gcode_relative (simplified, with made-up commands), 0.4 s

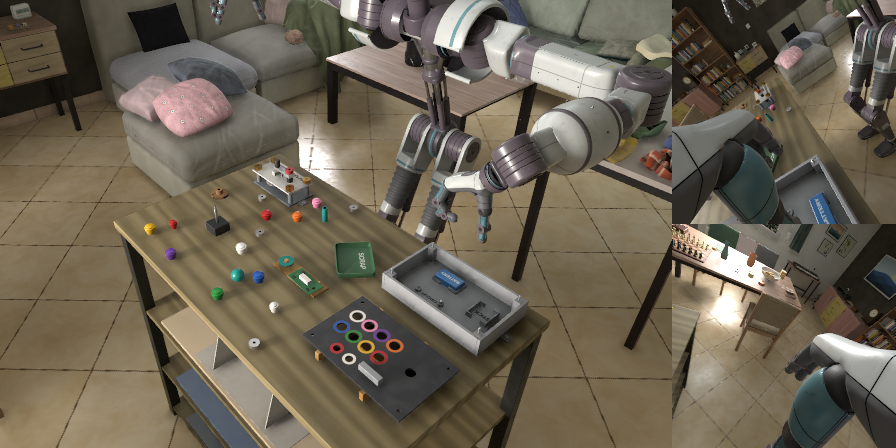R 419 -459 1312, -1 0 -100, 90 -44 -1, 119, tips 21 -14 152, 30 130 154, 6 130 155. L 496 557 1095, 1 -1 -100, -3 100 -1, 78, tips 21 3 154, 25 -120 156, 7 -70 132. Base. Camera 1390 1165 1862, -52 -61 -60, -76 65 0

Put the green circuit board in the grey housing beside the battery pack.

T2 G91 G1 X0.0 Y0.0 Z0.0 A0.0 B0.0 C0.0 S84.8
T2 M100 (thumb) 0.9 2.6 -0.3
T2 M100 (index) -0.4 -5.9 -1.2
T2 M100 (middle) 0.2 4.1 -15.4
